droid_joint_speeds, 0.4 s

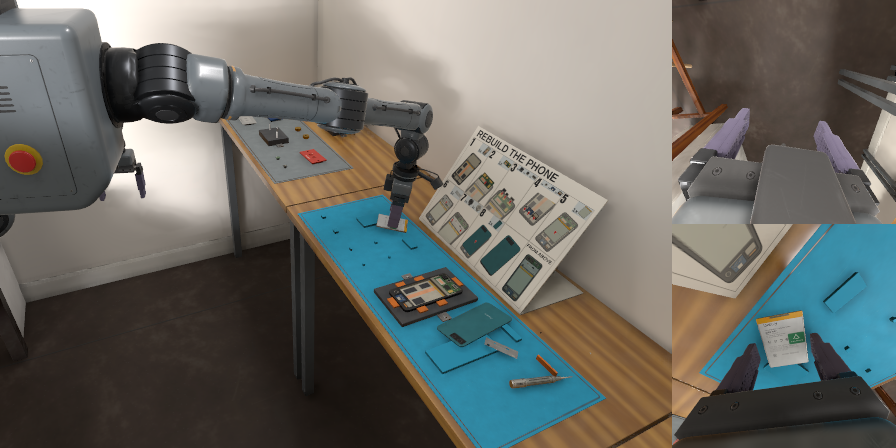R joints 41 72 -57 31 -73 11 -24, 306 -755 856, 4 11 -99, -94 35 0, 71. L joints 22 -7 -41 87 27 -110 15, 463 -22 890, 0 0 -100, 0 -100 0, 94. Torso joints 475. Base. Camera -787 -368 1572, 82 -17 -55, -18 -98 3

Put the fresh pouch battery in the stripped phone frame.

[0.09, -0.08, -0.22, -0.14, 0.06, 0.14, -0.02, 0.24, 0.00, 0.00, 0.00, 0.00, 0.00, 0.00, 0.00, 0.00, -0.002, 0.000, 0.000, 0.000]
